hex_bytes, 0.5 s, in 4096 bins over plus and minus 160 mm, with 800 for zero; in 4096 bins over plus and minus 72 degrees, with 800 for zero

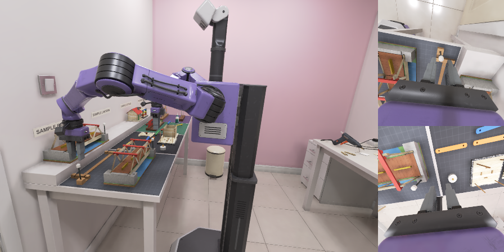R -182 287 1053, 0 100 0, 9 0 100, 25. L -438 323 677, 0 100 0, -100 0 10, 25. Base. Camera 449, 1 25 97, 100 -5 0

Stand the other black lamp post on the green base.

800800800800800800BAD7F18079A5800800800BB8800800800
